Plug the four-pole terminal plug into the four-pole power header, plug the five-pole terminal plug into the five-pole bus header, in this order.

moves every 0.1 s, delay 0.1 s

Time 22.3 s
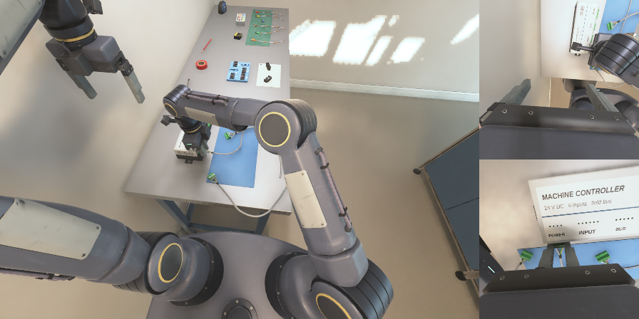C557 R468646354515599498515500599020e520566312 L427576344500600500599500487110e424532267

hold
R495498499
R498498499500499502500
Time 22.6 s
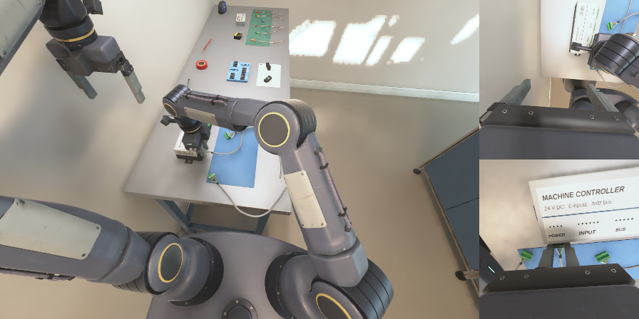C557 R468646354515599498515500599020e521566312 L427576344500600500599500487110e423532267

R500498499500499501500
R502498498500500500500
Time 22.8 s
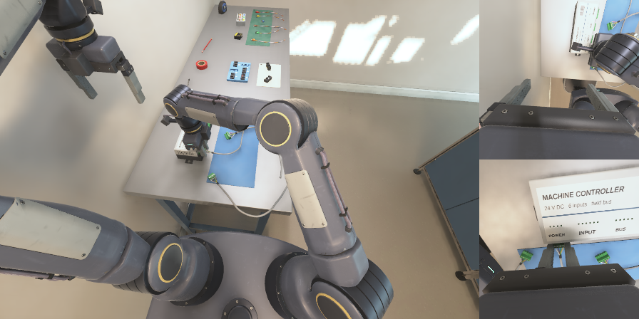C557 R468646354514599498514500599020e522566312 L427576344500600500599500487110e424532267

hold
R502498498500500500500 L501499498
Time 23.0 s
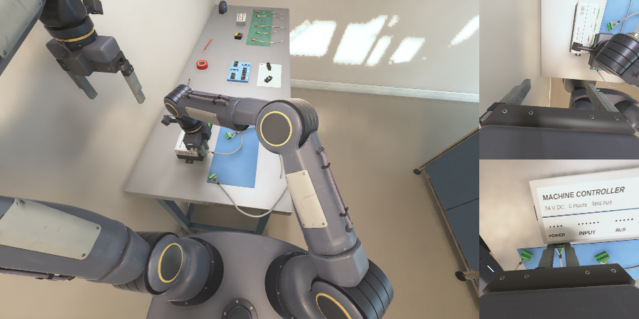C557 R468646354514599498514500599020e522566312 L427576344500600500599500487110e424532267

hold
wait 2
R501498499500500500510
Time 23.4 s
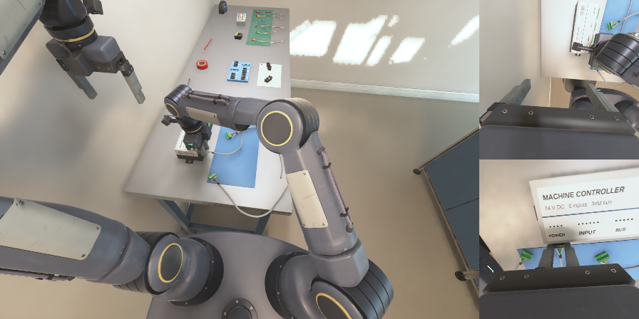C557 R468646354514599498514500599020e522565312 L427576344500600500599500487110e424532267

R501498499500500500509 L501499499
hold
L501499499
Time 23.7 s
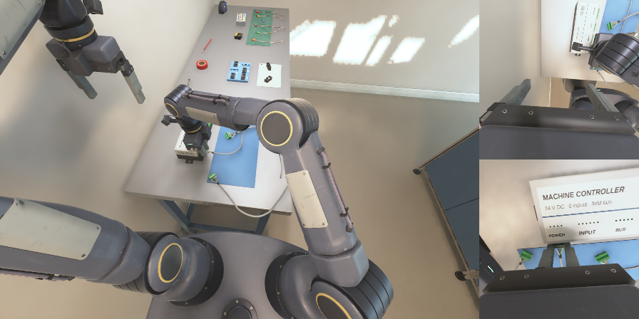C557 R468646354514599498514500599021e522566312 L427576344500600500599500487110e424532267

hold
hold
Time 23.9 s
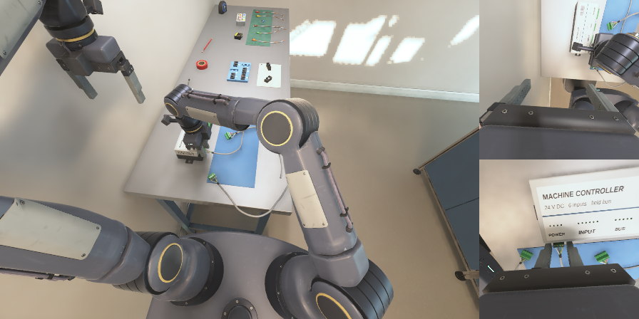C557 R468646354514599498514500599029e522566312 L427576344500600500599500487110e424532267

R501499498
R502494498
R504487500
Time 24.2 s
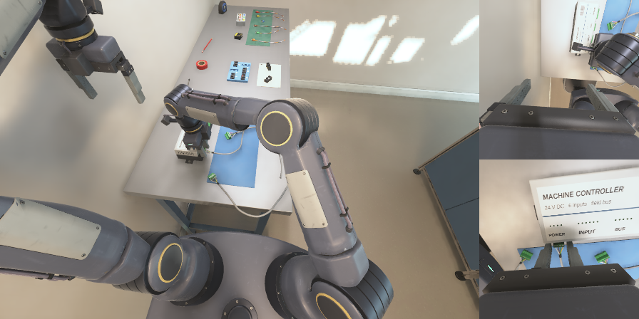C557 R468646354514599498514500599029e522565312 L427576344500600500599500487110e424532267

R509479505500496501500
R514476512500492502513
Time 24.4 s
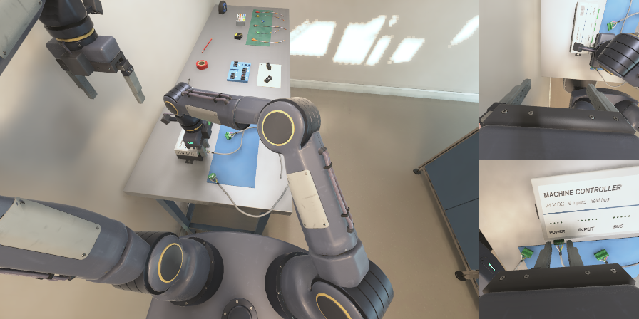C557 R469643354514599498513500599029e524564311 L427576344500600500599500487110e424532267

R520483519500487503500
R524493525499484504500
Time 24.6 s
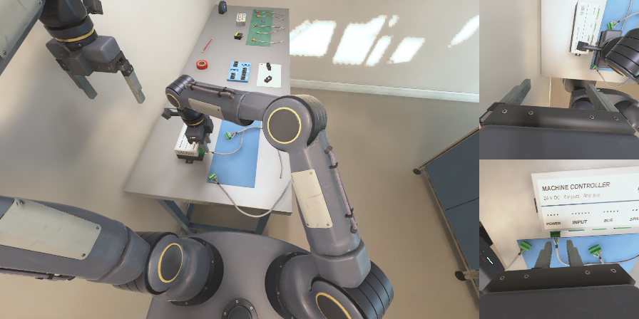C557 R472638358512599499506500600029e528562312 L427576344500600500599500487110e424532267

R524499527499482504500
R525500528500482505500
